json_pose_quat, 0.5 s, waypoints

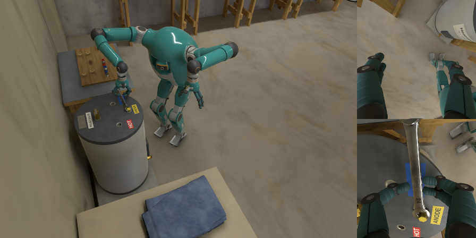R 478 -101 829, 11 -9 -99, -84 53 -14, 22, tips 0 -20 130, 12 19 131, -12 19 131. L 424 428 1029, 0 0 -100, 0 -100 0, 126, tips 0 75 145, 12 -74 147, -12 -74 147. Base. Camera 1367 945 2001, -58 -37 -73, -56 83 3
{"right": {"position": [0.478, -0.101, 0.829], "rotation": [0.027, -0.482, 0.873, -0.065], "gripper": 0.022, "thumb": [0.000, -0.020, 0.130], "index": [0.012, 0.019, 0.131], "middle": [-0.012, 0.019, 0.131]}, "left": {"position": [0.424, 0.428, 1.029], "rotation": [0.000, 1.000, 0.000, 0.000], "gripper": 0.126, "thumb": [0.000, 0.075, 0.145], "index": [0.012, -0.074, 0.147], "middle": [-0.012, -0.074, 0.147]}, "base": [0.000, 0.000, 0.000]}

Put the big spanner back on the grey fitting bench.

{"right": {"position": [0.424, -0.209, 0.849], "rotation": [0.003, -0.511, 0.860, -0.001], "gripper": 0.053, "thumb": [0.000, -0.036, 0.134], "index": [0.012, 0.035, 0.135], "middle": [-0.012, 0.035, 0.135]}}
